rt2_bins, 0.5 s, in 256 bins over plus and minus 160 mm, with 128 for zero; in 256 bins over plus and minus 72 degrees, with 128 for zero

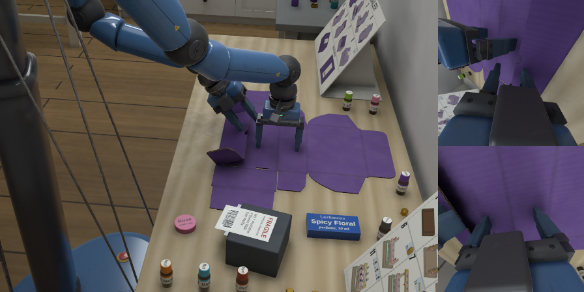R 532 -28 15, 0 0 -100, 95 -31 0, 93. L 462 42 50, 58 -19 -79, -75 25 -61, 45. Base. Camera 123 -1149 851, 17 79 -58, 98 -20 2

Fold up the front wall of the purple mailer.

0 128 128 128 128 128 128 0 128 128 128 128 128 128 132 128 128 128
